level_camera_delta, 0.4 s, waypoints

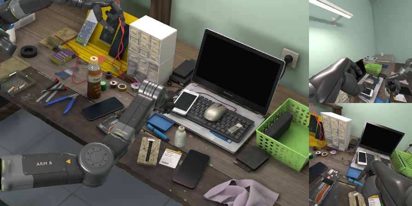R 72 1131 1347, -25 94 24, 70 0 72, 5, tips 16 32 123, 16 61 124, 6 44 74, -10 40 66, -22 39 59. L -64 907 1515, 56 69 -46, -83 51 -23, 15, tips 15 -26 124, 15 -68 126, 6 -44 74, -10 -40 67, -22 -39 60. Camera 1264, 4 63 77, 100 -7 0

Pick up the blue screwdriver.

R505512509500500500504t500497501i500504501m500500501r500501501l500500500 L524490471536535513501t500501500i500500500m500500499r500500500l501500500
